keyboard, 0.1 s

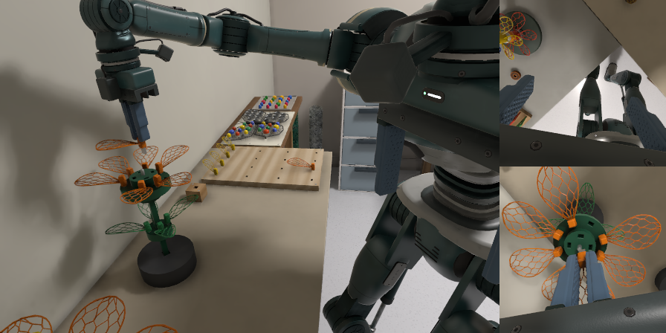R -227 205 565, 0 100 1, 80 0 -60, 10. L 141 174 220, 0 100 0, -29 0 96, 110. Base. Camera 518, -4 46 89, 100 9 0

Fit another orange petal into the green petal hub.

R> a9 f11 s10 q1 x2
